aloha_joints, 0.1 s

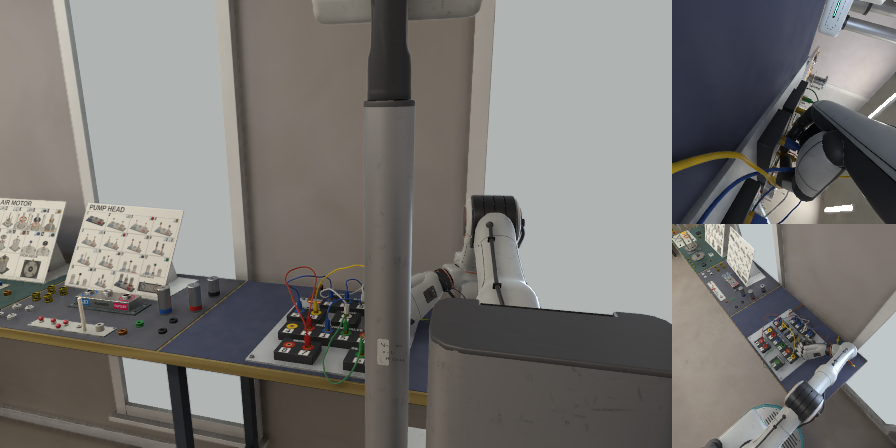R joints -6 59 68 -81 -121 7, 630 307 893, 12 92 -37, -99 9 -8, 0, tips 19 52 155, 26 77 159, 9 64 89, -14 61 79, -32 59 72. Torso joints 500. Base. Camera -566 71 1477, 93 26 -26, 27 -96 -2
[-0.097, 1.029, 1.189, -1.411, -2.109, 0.121, 0.00, 0.019, 0.052, 0.155, 0.026, 0.077, 0.159, 0.009, 0.064, 0.089, -0.014, 0.061, 0.079, -0.032, 0.059, 0.072, 0.500, 0.000, 0.000, 0.000]

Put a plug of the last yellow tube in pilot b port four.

[-0.097, 1.034, 1.188, -1.405, -2.114, 0.123, 0.00, 0.029, 0.084, 0.136, 0.033, 0.046, 0.135, 0.009, 0.064, 0.091, -0.015, 0.061, 0.080, -0.031, 0.059, 0.072, 0.500, 0.000, 0.000, 0.000]
